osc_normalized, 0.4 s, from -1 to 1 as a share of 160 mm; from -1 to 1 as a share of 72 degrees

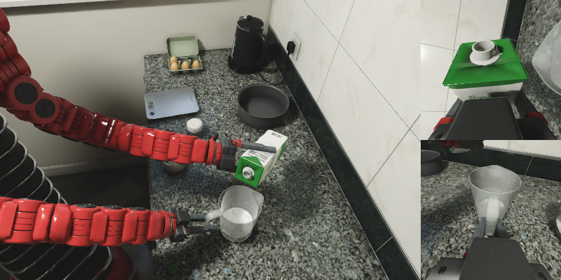R 662 297 85, 45 69 -57, 83 -55 0, 22. L 720 487 218, 82 54 -19, 3 -37 -93, 67. Camera 879 -21 891, -37 54 -75, 81 58 1

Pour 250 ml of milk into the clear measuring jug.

[0.001, -0.001, 0.000, 0.000, 0.000, 0.000, 0.53, 0.007, -0.039, -0.016, -0.099, -0.008, -0.001, -0.42]
